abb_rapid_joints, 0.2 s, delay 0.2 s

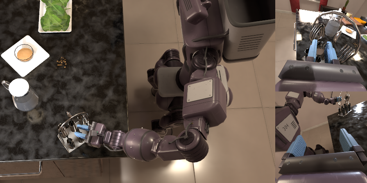R joints 24 42 21 127 -53 79 -26, 448 -244 1160, -3 100 -7, 98 1 -21, 94. L joints 102 99 -121 110 109 29 -8, 662 441 1055, 93 -32 -16, -32 -95 5, 23. Torso joints 203. Camera 528 898 2514, -8 -40 -91, -100 6 6
T_ROB_R: MoveAbsJ [23.9,41.5,20.6,127.2,-52.6,78.8,-25.8], vmax, fine, tool0;
T_ROB_R: g_MoveTo 94.0;
T_ROB_L: MoveAbsJ [101.8,98.7,-121.0,109.9,108.6,29.5,-7.7], vmax, fine, tool0;
T_ROB_L: g_MoveTo 23.3;
Set_torso [202.6];

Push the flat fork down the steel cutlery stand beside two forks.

T_ROB_L: MoveAbsJ [101.2,98.2,-121.1,109.7,108.5,30.2,-7.7], vmax, fine, tool0;
T_ROB_L: g_MoveTo 0.0;
